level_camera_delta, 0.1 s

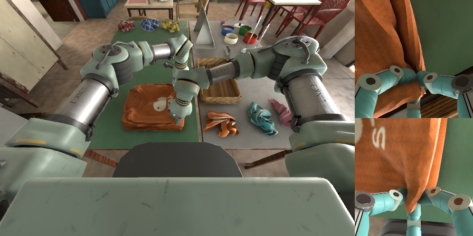R 2 499 303, -13 99 5, 84 14 -52, 5, tips 0 -13 144, 8 6 143, -7 4 142. L 19 497 534, 1 99 14, -4 -13 99, 5, tips 0 11 143, 10 -1 142, -8 -5 142. Base. Head 0 58. Camera 1388, 0 85 53, 100 0 0

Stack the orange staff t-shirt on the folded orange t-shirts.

R517508502500500510517t500524484i472482475m527484476 L514507504503499506517t500478485i470512476m529517475 B500500500 E499499
